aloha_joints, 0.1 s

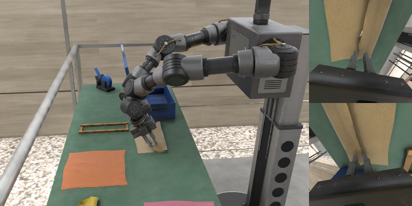R joints 86 -10 -144 48 -67 51 57, 519 -128 33, -46 -13 -88, 89 -3 -45, 17. L joints 86 -11 -140 48 -60 52 63, 514 64 34, -45 0 -89, -89 0 45, 18. Torso joints 779. Base. Camera 637 1274 786, -10 -91 -41, -99 11 0
[1.499, -0.200, -2.448, 0.836, -1.051, 0.910, 1.101, 0.16, 1.498, -0.172, -2.521, 0.830, -1.167, 0.890, 0.991, 0.16, 0.779, 0.000, 0.000, 0.000]

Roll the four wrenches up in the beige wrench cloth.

[1.505, -0.210, -2.484, 0.829, -1.015, 0.942, 1.122, 0.19, 1.499, -0.178, -2.530, 0.819, -1.165, 0.894, 0.990, 0.18, 0.778, 0.000, 0.000, 0.000]
